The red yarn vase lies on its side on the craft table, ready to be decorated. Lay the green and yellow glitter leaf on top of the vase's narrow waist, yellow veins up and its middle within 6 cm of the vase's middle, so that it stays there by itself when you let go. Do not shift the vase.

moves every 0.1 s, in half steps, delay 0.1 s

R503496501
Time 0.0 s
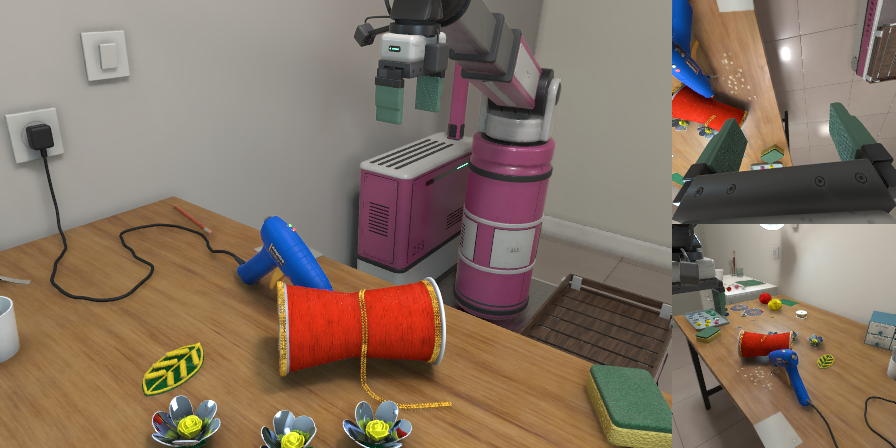C524 R527545450500600499563501577094e540505471

R492500492500504500500
R478504479500510500500
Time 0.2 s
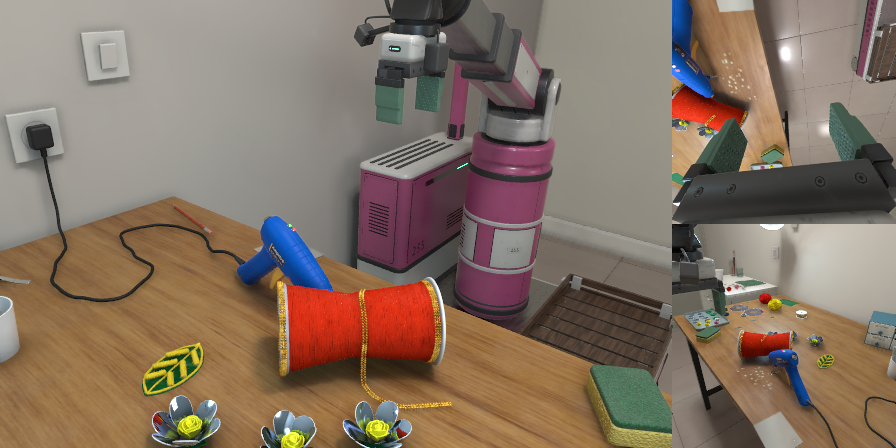C524 R527545450500600500564500577094e540505471

R460510463500518500500
R445516450500524500500
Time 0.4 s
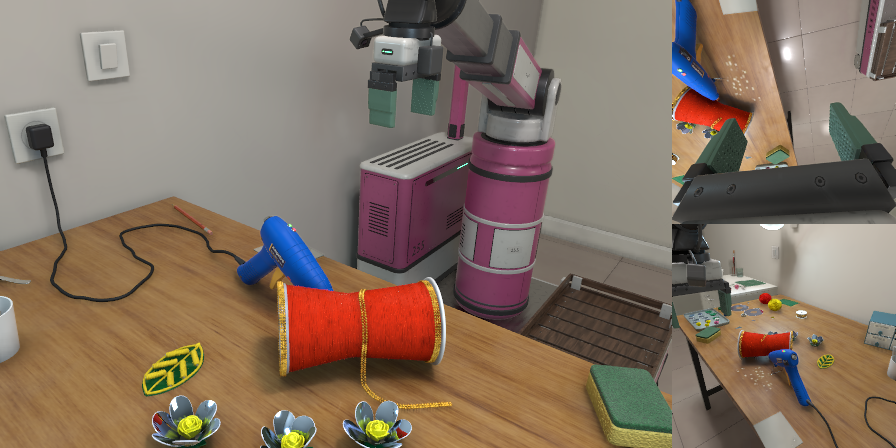C524 R525546448500600500566500575094e537506469

R432520440500532500500
R425524433500536500500
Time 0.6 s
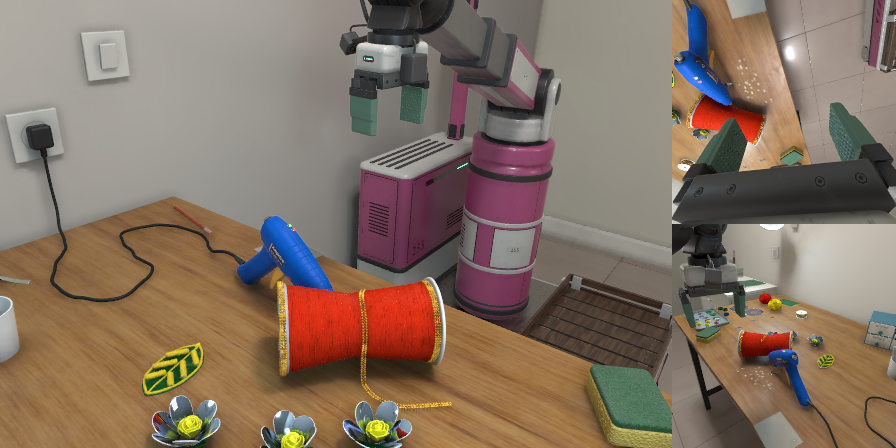C524 R517549441500600500574500567094e532507464

R421526430501540502500
R420528428501540502500
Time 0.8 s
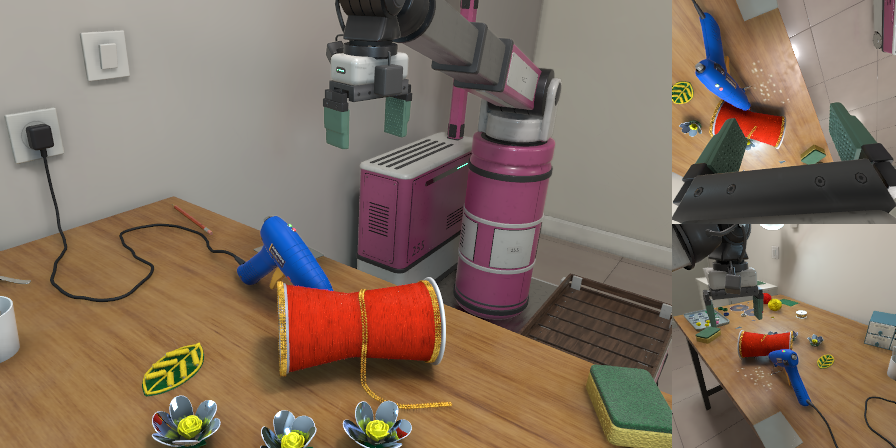C524 R509552434500600500582500557094e524509457

R421530430500540500500
R421530430498540501469
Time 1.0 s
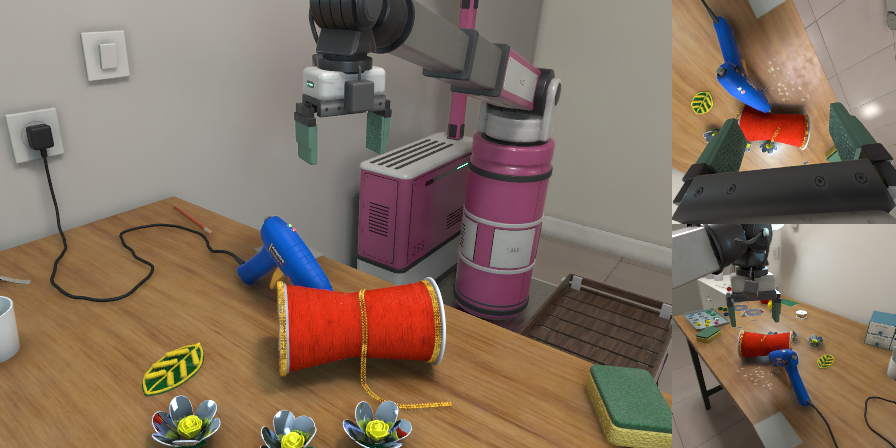C524 R501555427500600500590500544094e516512449

R421534430498540501500
R422536432500540500500
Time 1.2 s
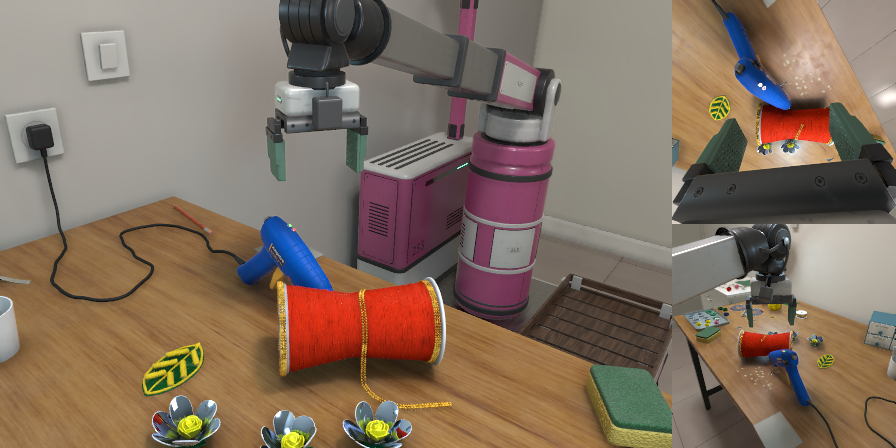C524 R492559419500600500595500530094e508515442

R425540433500538500500
R425544433501538502500
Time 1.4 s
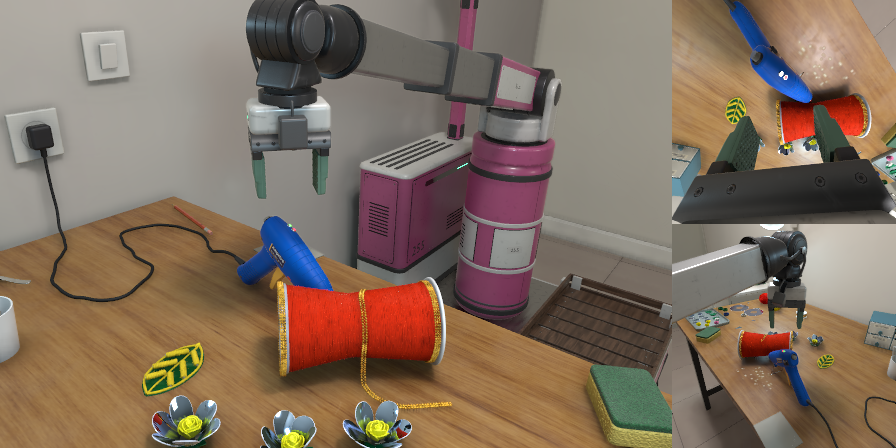C524 R484563412500600500599500516063e500518434

R427546434501540502500
R428552436500540500500
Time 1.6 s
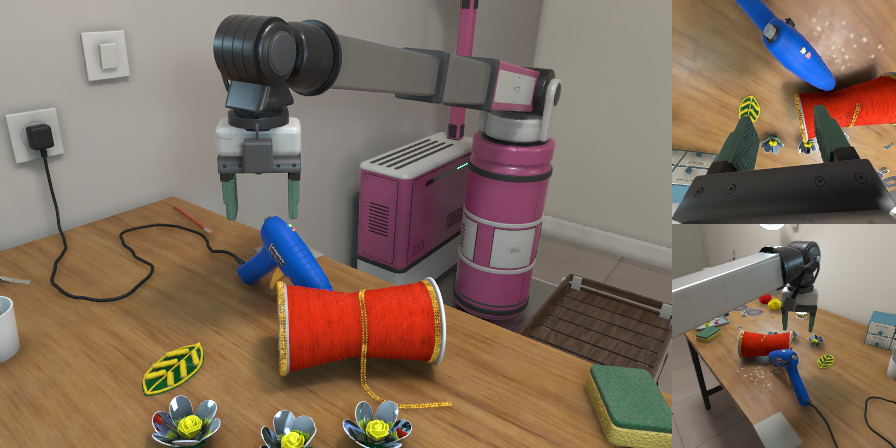C524 R478567407500600500600500506063e492522427

R432558440498540501500
R436566443498540501500
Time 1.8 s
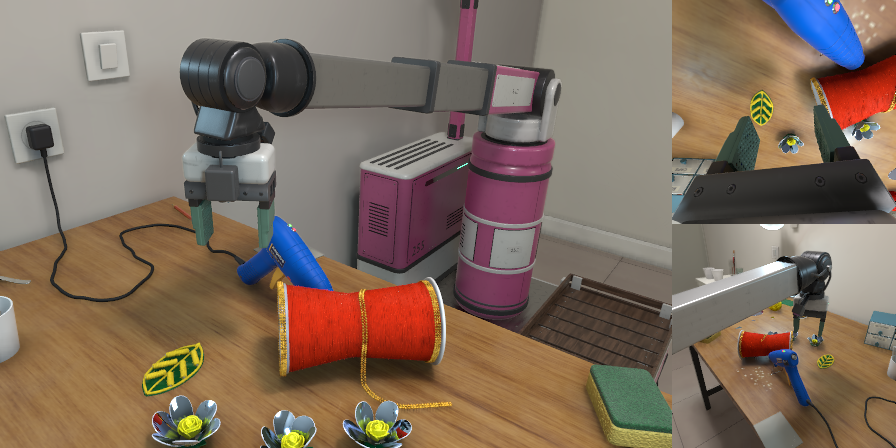C524 R468574398500600500599500488063e485528420

R443572451500536500500
R450576456500532500500
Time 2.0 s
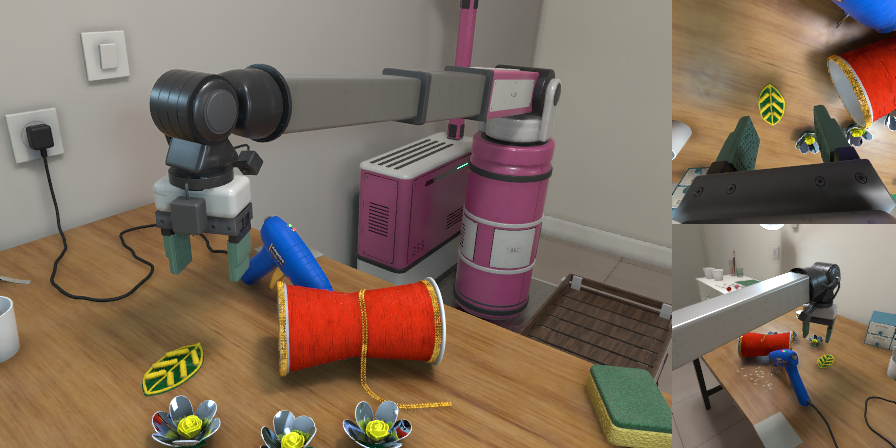C524 R461582392500600500597500474063e478534414

R463574466501524502500
R476566476501514502500
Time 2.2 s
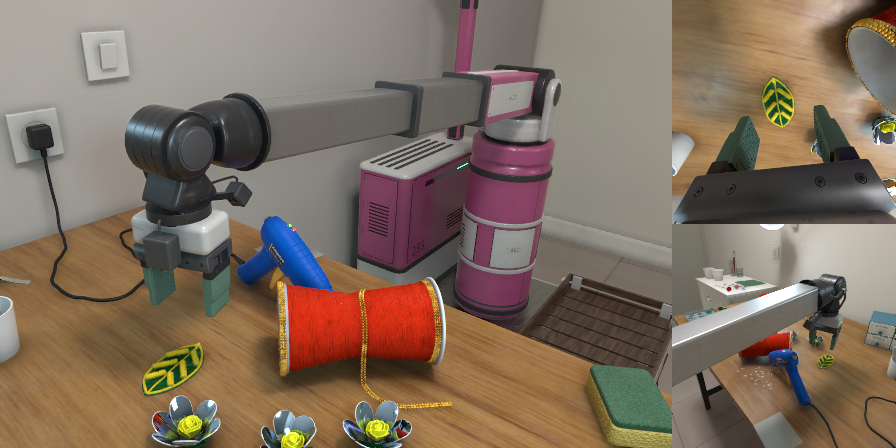C524 R456590388501600500593499463063e473542410

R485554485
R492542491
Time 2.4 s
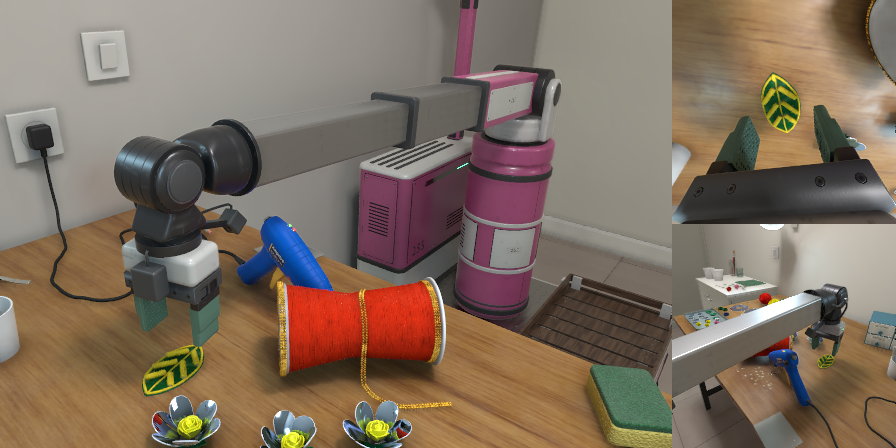C524 R454597386500600500592500460063e470548407

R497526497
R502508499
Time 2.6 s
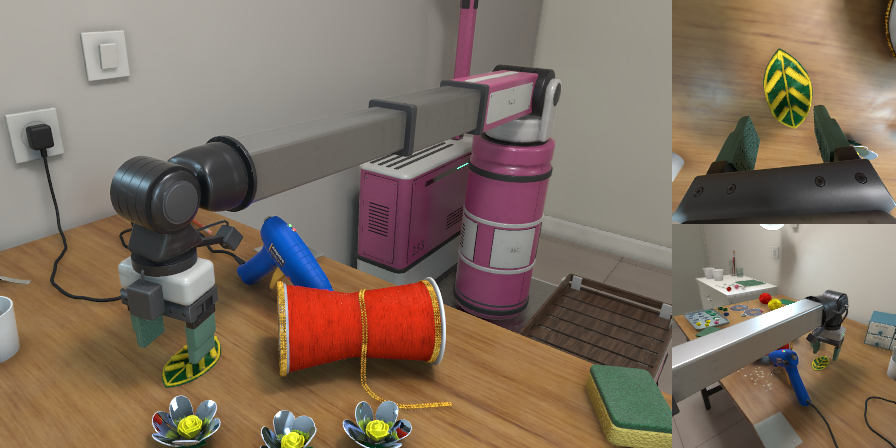C524 R453602385500600500592500460063e469553405

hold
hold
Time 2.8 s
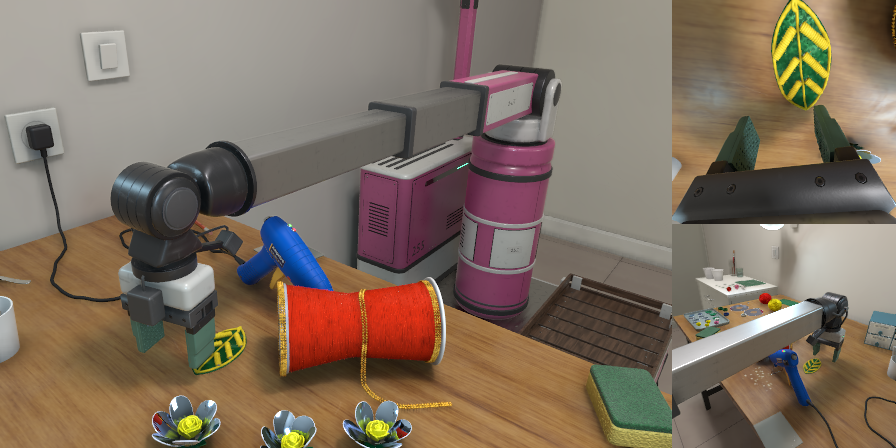C524 R453603385500600500592500460063e468555405

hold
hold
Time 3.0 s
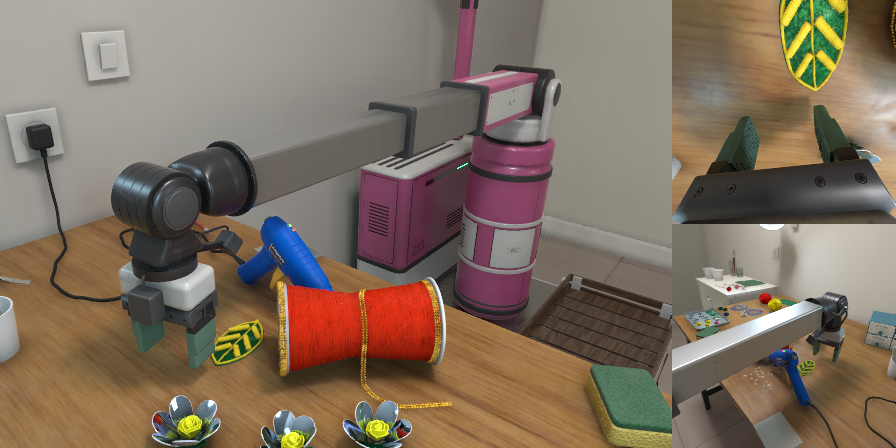C524 R453603385500600500592500460063e469555405

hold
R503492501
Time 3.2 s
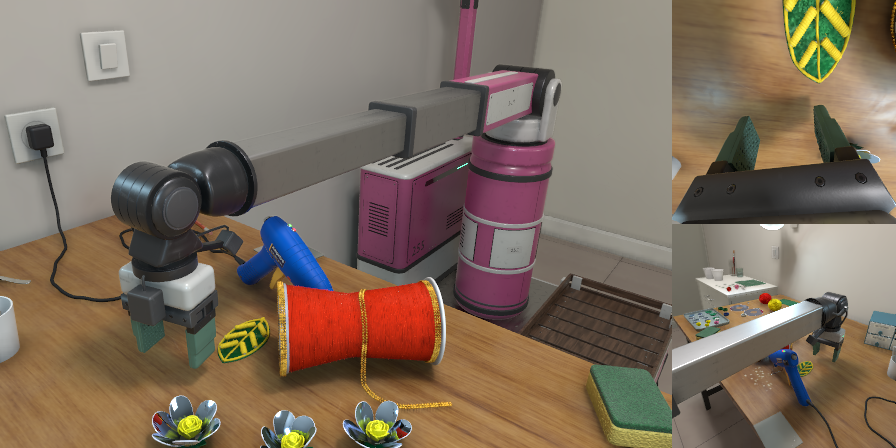C524 R453603385500600500592500460063e469555405

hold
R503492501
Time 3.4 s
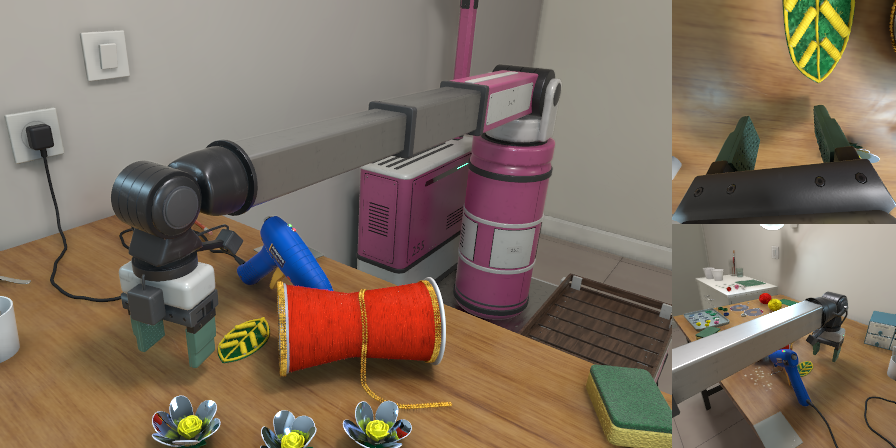C524 R453602385500600500592500460063e469554405

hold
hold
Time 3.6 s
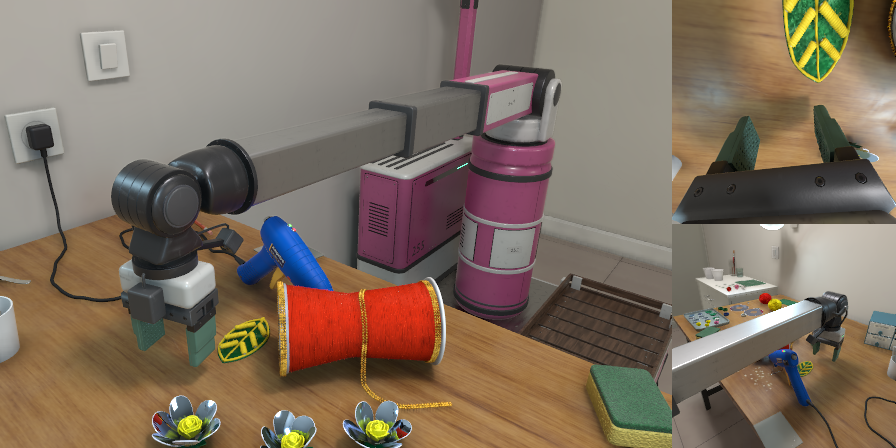C524 R453602385500600500592500460063e469554405

R514500516
R522504530
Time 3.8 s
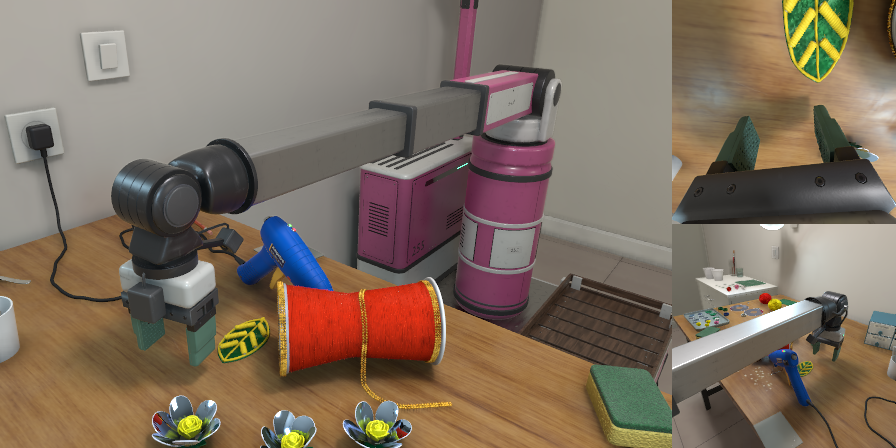C524 R453602385500600500592500460063e469554405

R527510536
R522518530
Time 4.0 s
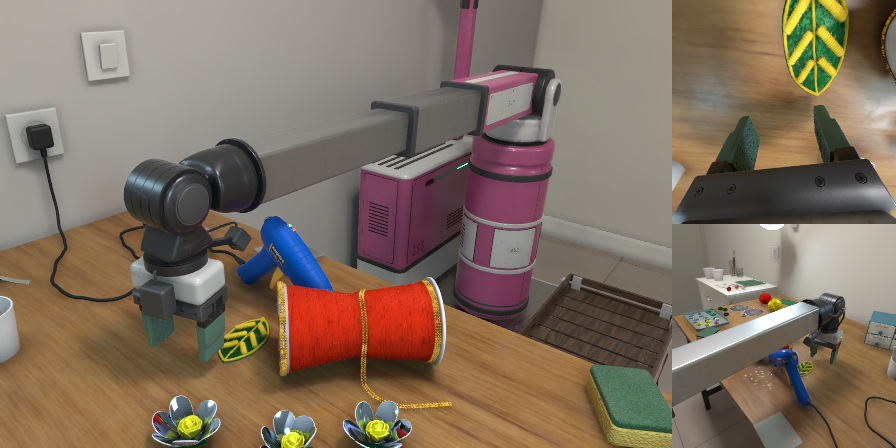C524 R456603389500600500592500460063e471555408

R515522520
R507518510
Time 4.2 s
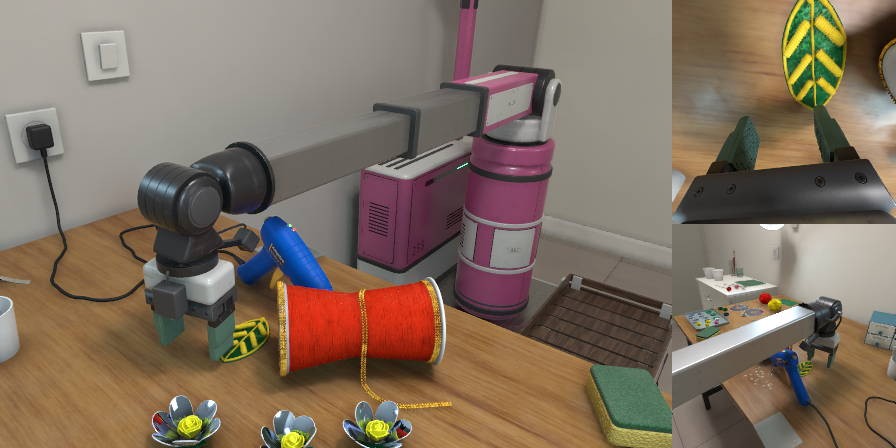C524 R458605391500600500592500460063e473557412

R502510504
hold
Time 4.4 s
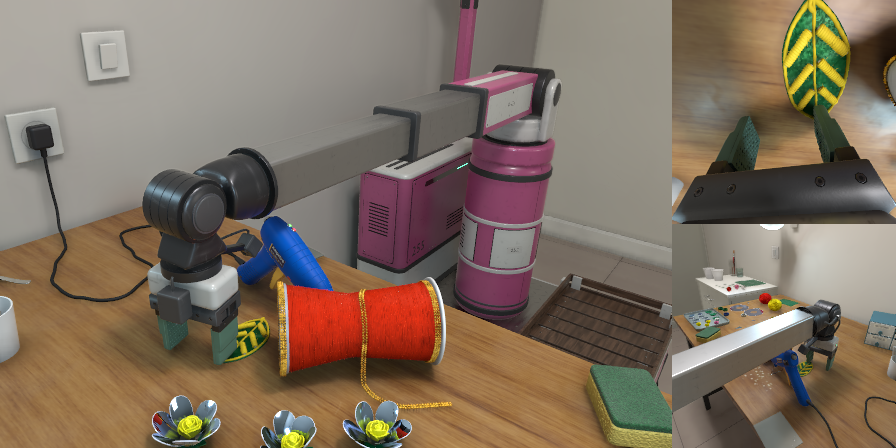C524 R458607392500600500592500460063e474559413

hold
hold
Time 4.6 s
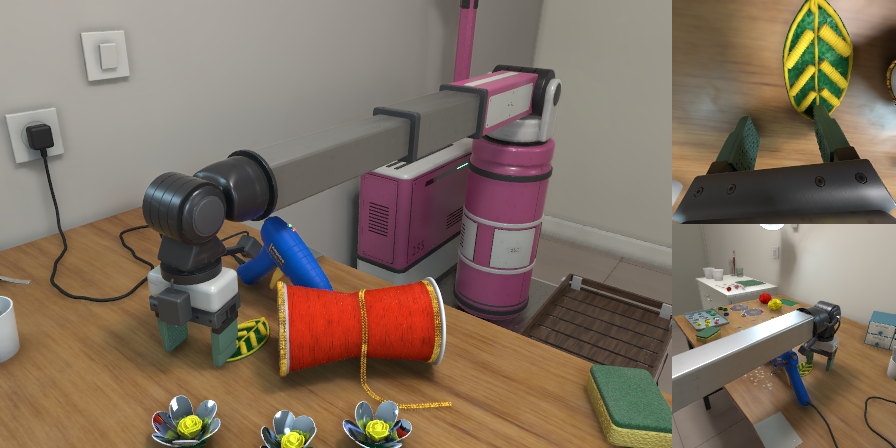C524 R458608392500600500592500460063e474559413

R503500501
R502502499
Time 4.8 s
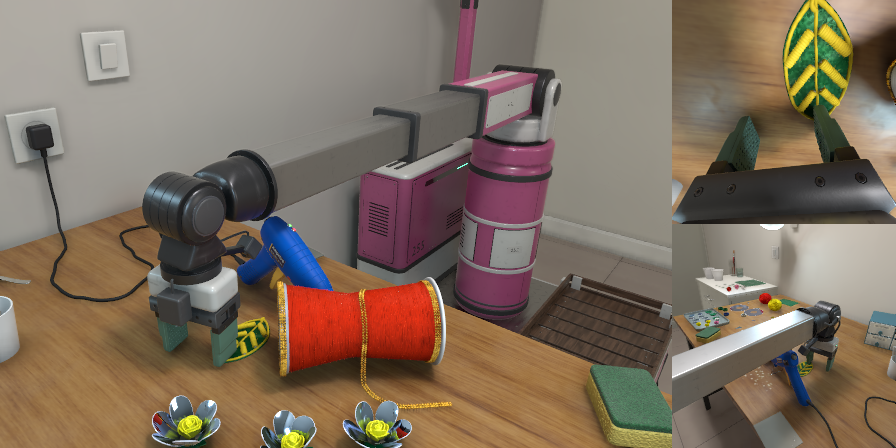C524 R458608392500600500592500460063e474559413

R496502491
R488502483498500501500
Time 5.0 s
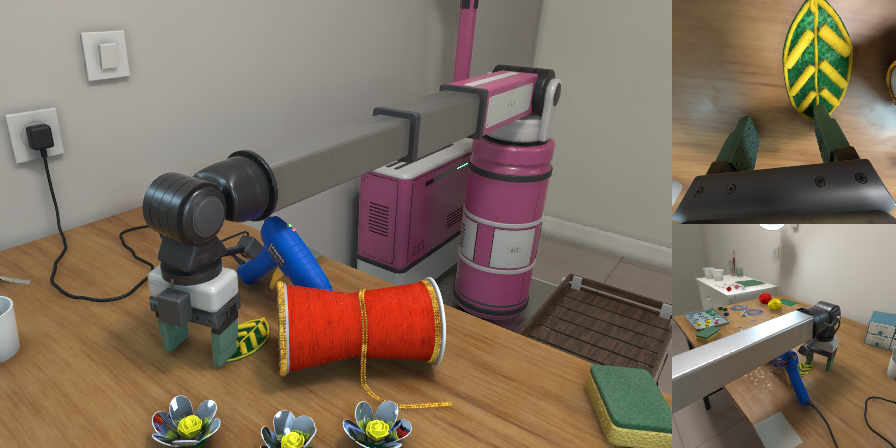C524 R458608392500600500592500460063e474560413

R479502472
R474500466
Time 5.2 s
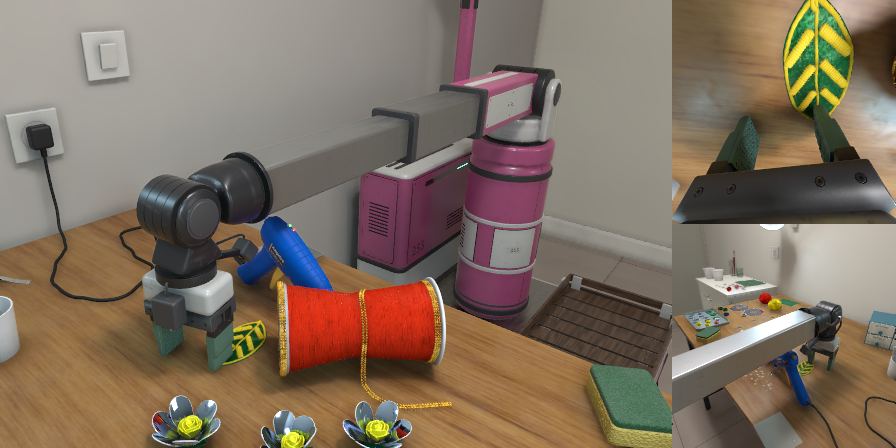C524 R457608390500600499592499460063e472560411

R472500462
R473500464
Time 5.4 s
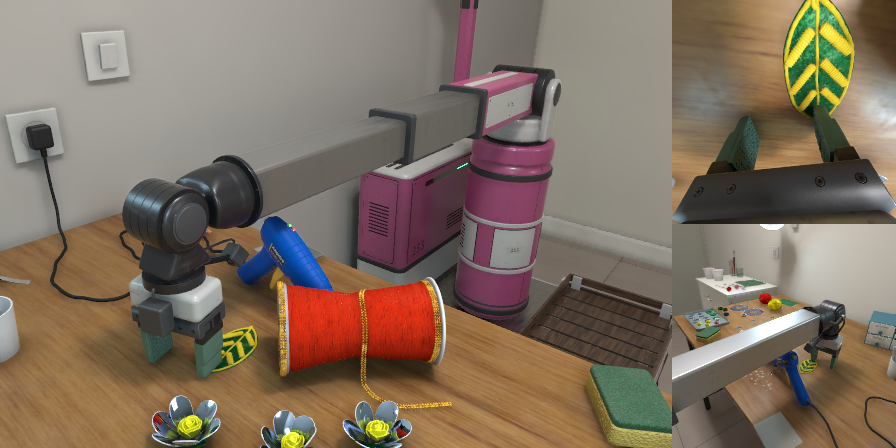C524 R454608386500600499592499460063e470560408

R477500468
R482498475
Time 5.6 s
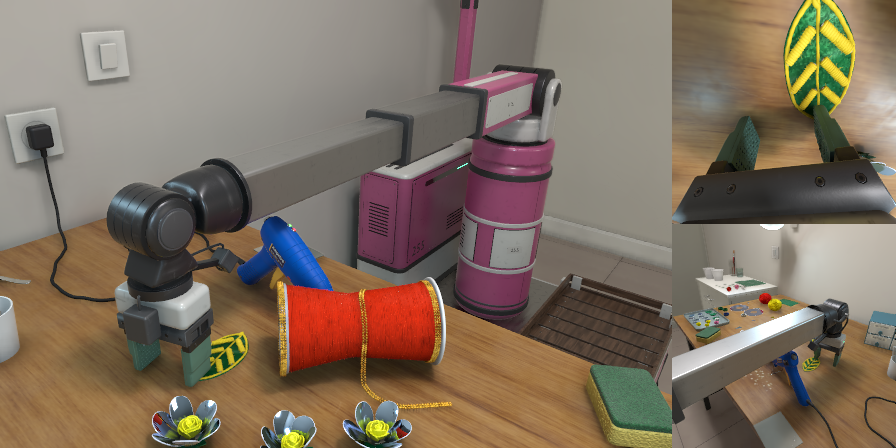C524 R451608383500600499592499460063e467560404

R494486487
R507474501
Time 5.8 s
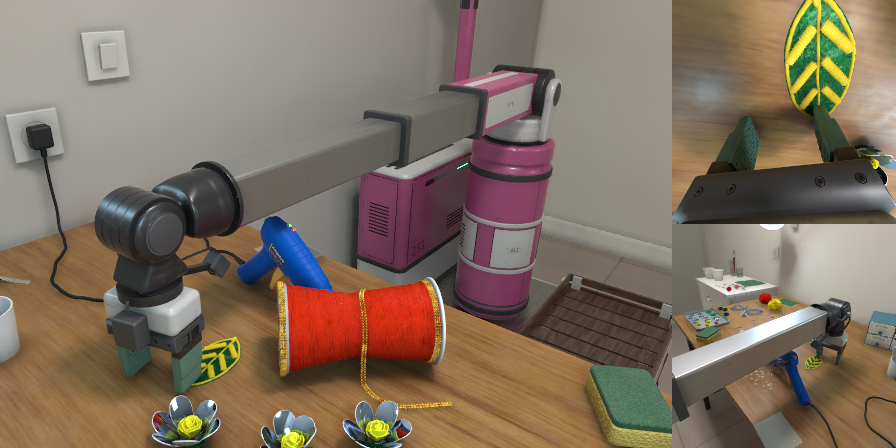C524 R449608380500600499592499460063e465560402

R528468514
R543470523
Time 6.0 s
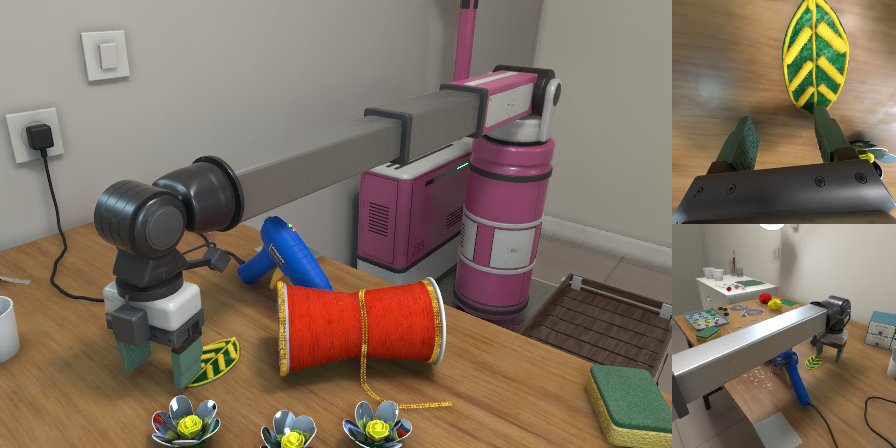C524 R450605381500600499592500460063e465558401

R548478525
R544486525
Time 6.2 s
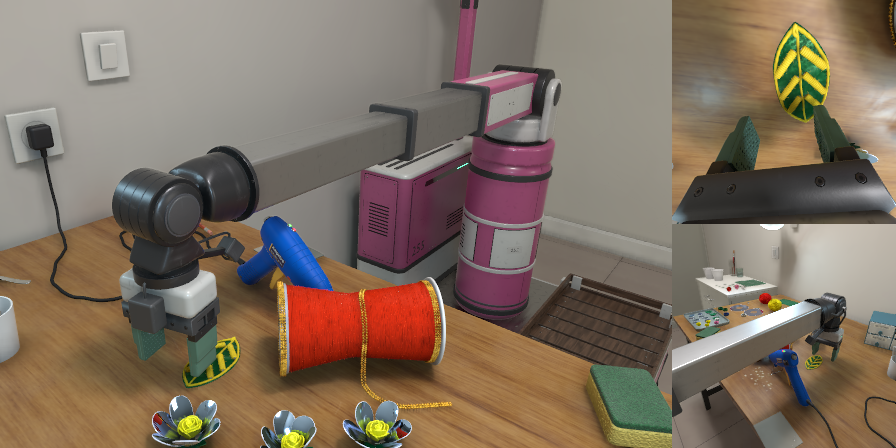C524 R454604383500600499592500460063e469556404

R537494521
R529496516
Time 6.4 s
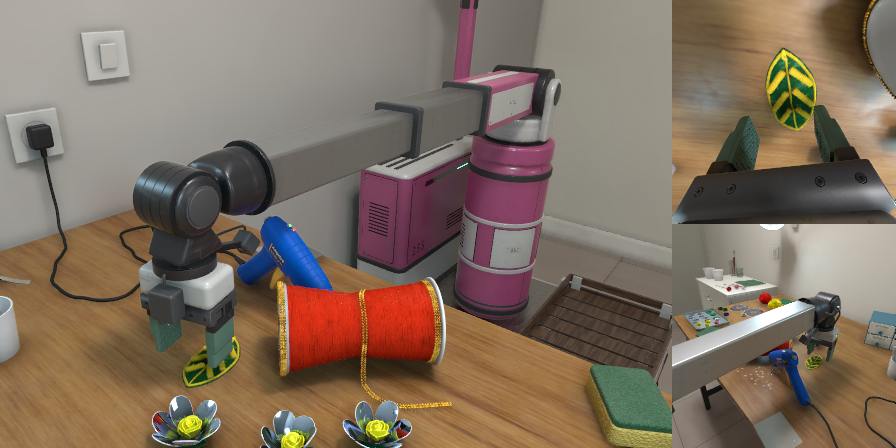C524 R459602386500600499592500460063e474555406

R517496508
hold
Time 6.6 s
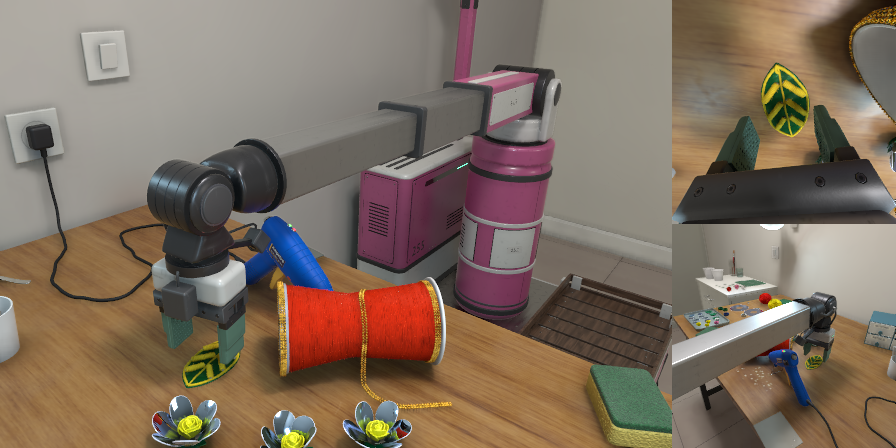C524 R462603387500600499592500460063e477555408

hold
R504512505502500499500
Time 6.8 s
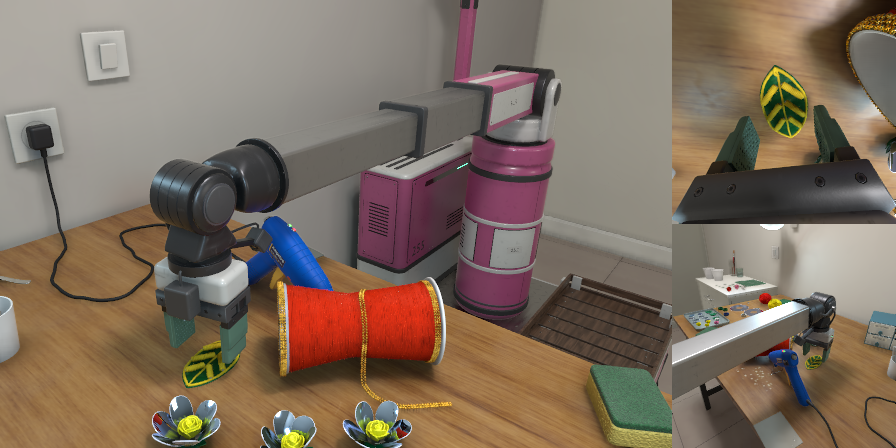C524 R462603387500600499592500460063e477555408

R508526508
R507530506
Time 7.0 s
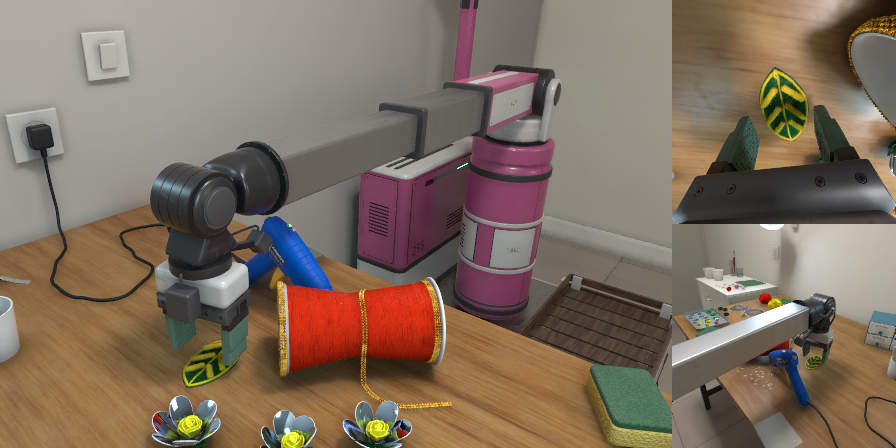C524 R462605388500600500592500460063e477556408

R505522502
R503510501
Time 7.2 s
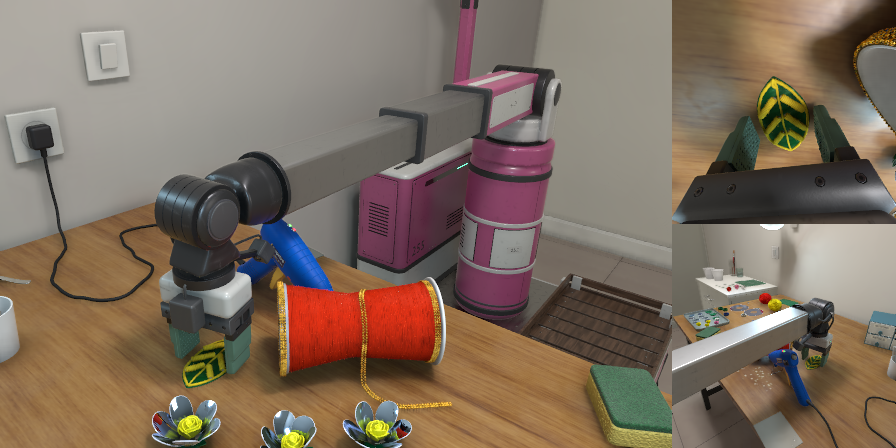C524 R463608388500600500592500460063e478559409

hold
hold
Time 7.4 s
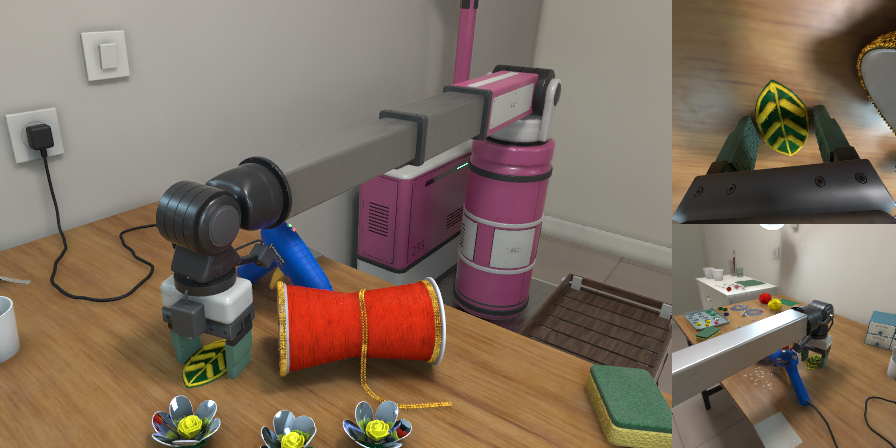C524 R463609388500600500592500460063e478560409

R502496499500500500486
hold
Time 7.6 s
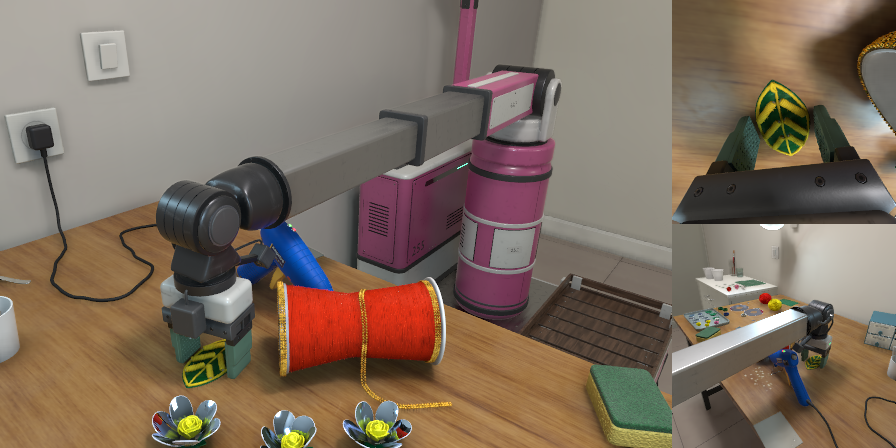C524 R463609388500600500592500460063e478560409

hold
R501498502
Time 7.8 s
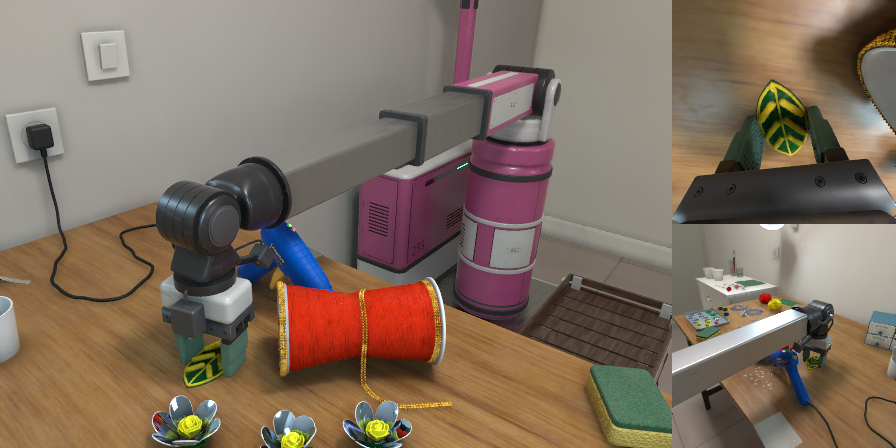C524 R463609388500600500592500460051e478560409

hold
hold
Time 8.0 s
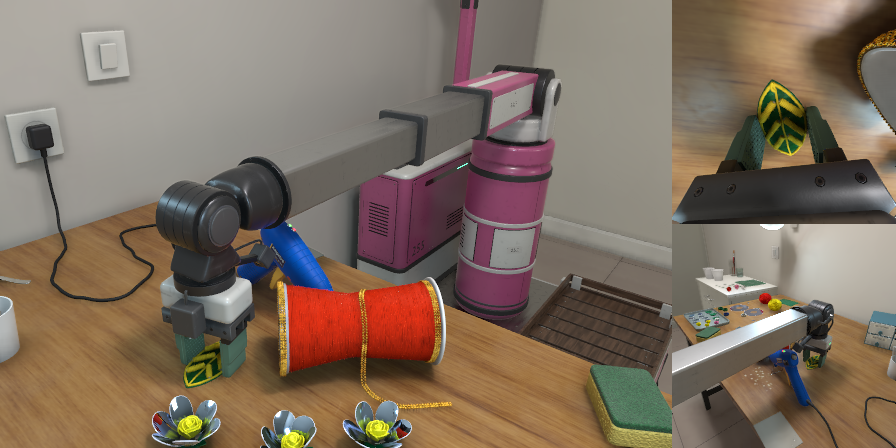C524 R463609388500600500592500460049e478560409

hold
hold
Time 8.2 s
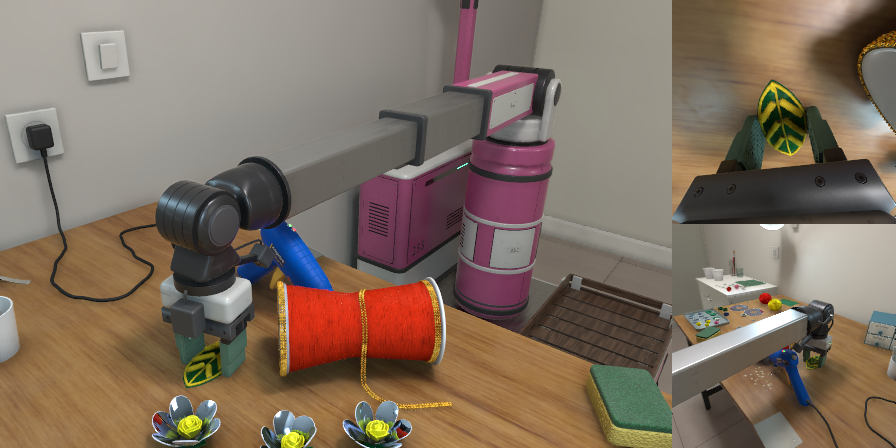C524 R463609388500600500592500460049e478560409

R491484495
R482466488500502500500
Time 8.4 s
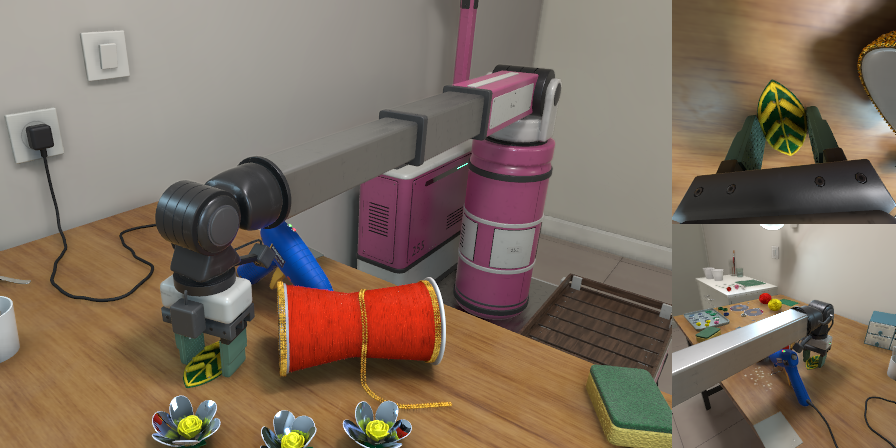C524 R463609388500600500592500460049e478560409

R481440487500504500500
R489422490500510500500
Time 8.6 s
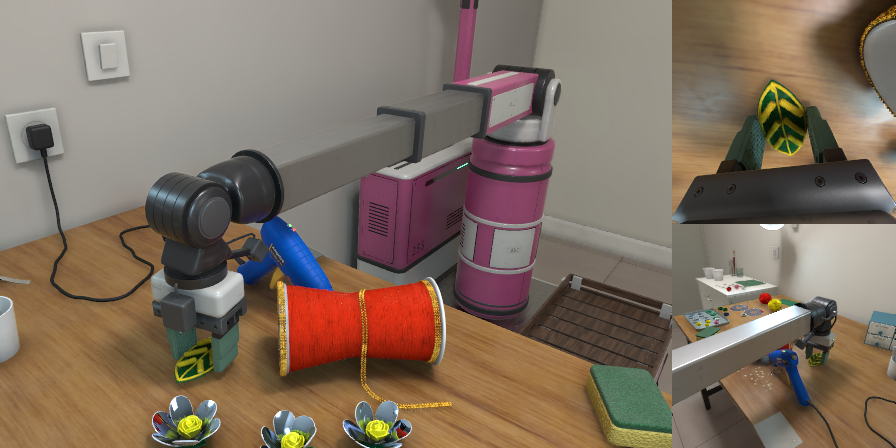C524 R460605387500600500591500459049e476558408

R502410495500520500500
R512410497500532500500
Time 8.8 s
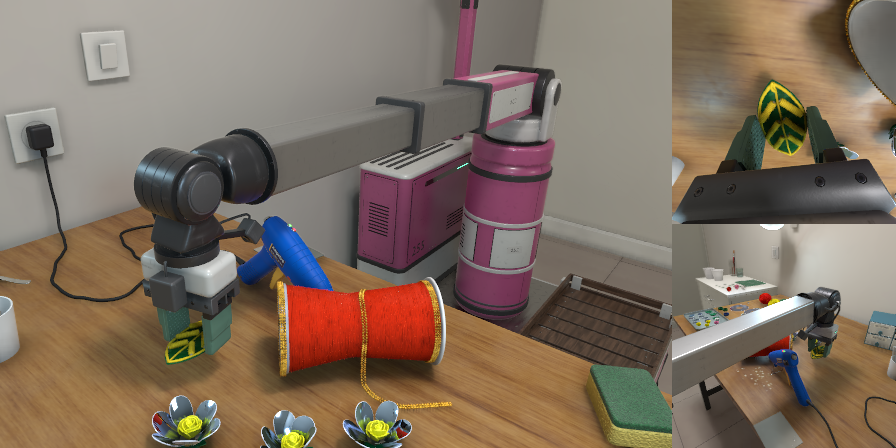C524 R459596386501600500589500455049e474551406

R526414499500538500500
R538418503501540502500
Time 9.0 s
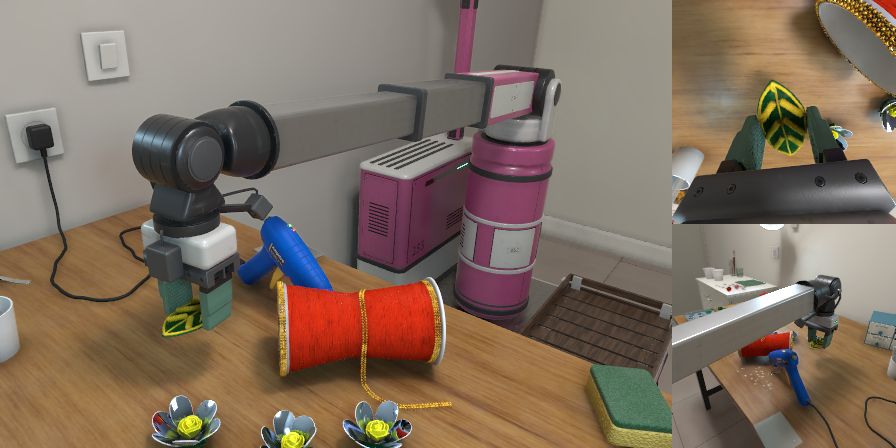C524 R461587385501600500583499444049e475543406

R553428507501538502500
R562436508500538500500
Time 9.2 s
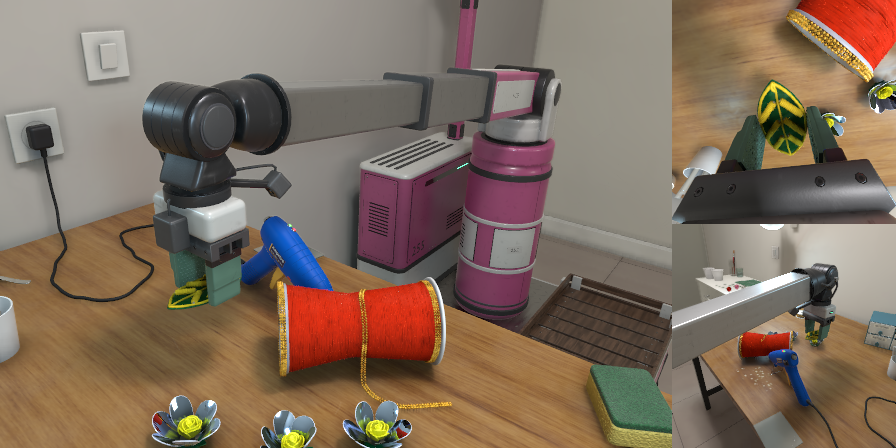C524 R465579386500600500574500433049e478535406

R574452509500540500500
R581464510500540500500
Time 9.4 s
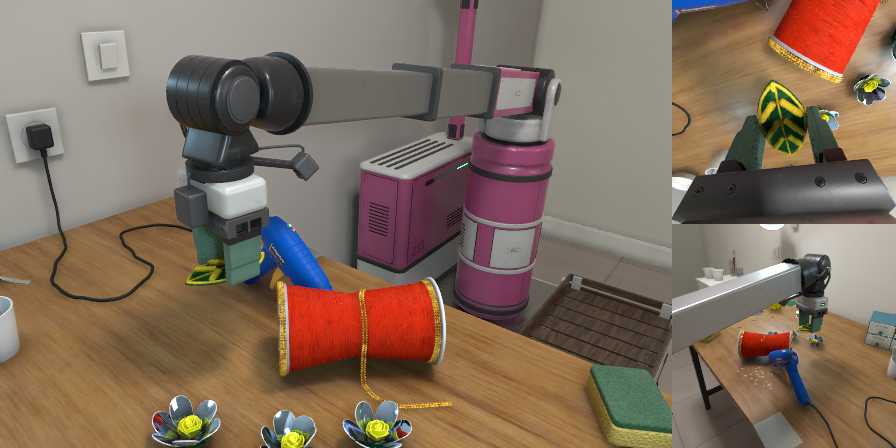C524 R472574386501600500564500424049e484530407

R585482510500538500500
R589494509500538500500
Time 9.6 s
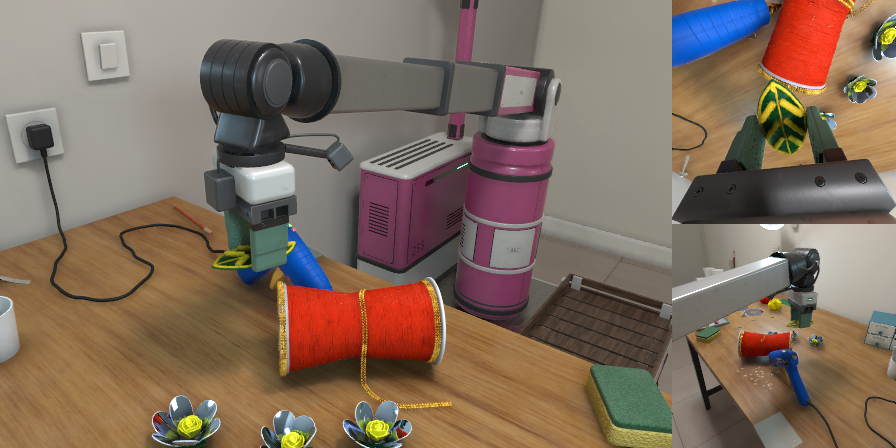C524 R478571387500600500556500417049e492526408

R588506507500540500500
R586514506500538500500
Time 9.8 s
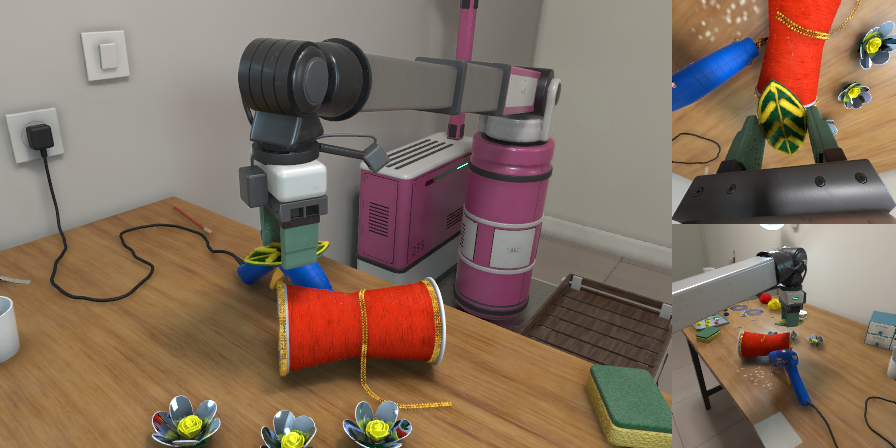C524 R489571388500600500540500409049e500526410

R577520506500536500500
R566522506500532500500
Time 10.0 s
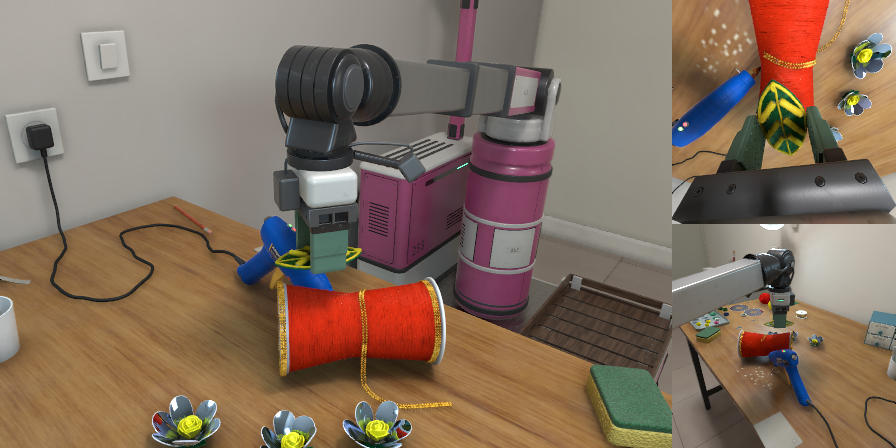C524 R498573389500600500528500404049e508528411

R552520503500524500500
R538514503500514500500
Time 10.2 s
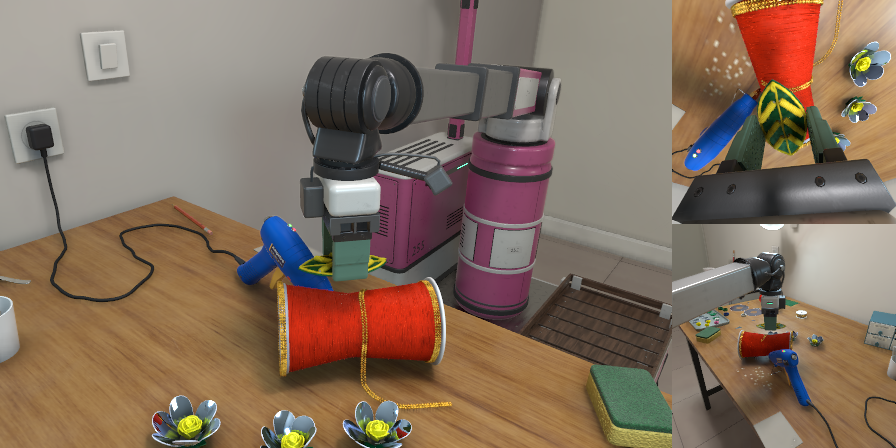C524 R504576389500600500517500401049e515530412

R522506501500506500500
R509500500500502500500
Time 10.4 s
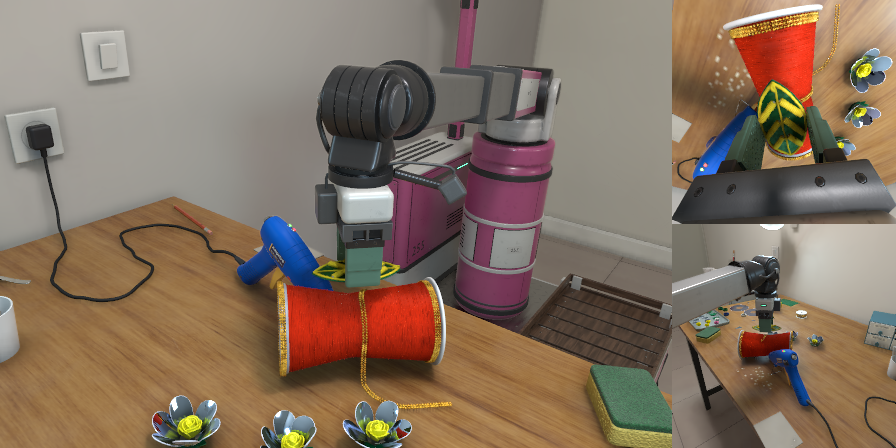C524 R507578390500600500513500401049e519532412

R503496501
hold
